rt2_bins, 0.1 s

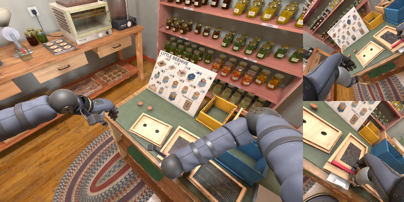R 360 -151 853, -3 4 -100, 69 -72 -5, 0, tips 15 38 124, 16 59 125, 7 45 62, -10 43 56, -22 42 51. L 501 128 1043, 0 0 -100, -71 71 0, 24, tips 15 -27 124, 21 -66 125, 4 -66 125, -12 -67 122, -28 -68 109. Base. Camera 130 -9 1530, 69 -8 -72, -12 -99 0

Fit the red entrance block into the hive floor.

0 128 128 128 128 128 128 255 128 124 129 127 133 129 128 128 128 128 128 128 128 128 128 128 128 128 128 128 128 193 128 128 128 128 128 128 128 128 128 128 128 128 128 128 128 128 128 128
